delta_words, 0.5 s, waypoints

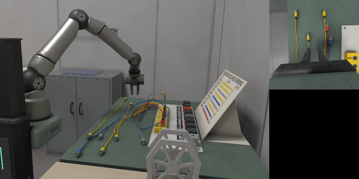R 10 314 1401, 4 94 34, 99 0 -10, 24. Base. Camera 413, 1 21 98, 100 -3 0

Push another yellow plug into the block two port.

R left 28 down 36 away 35 tipaway 16 cw 2 tipright 2
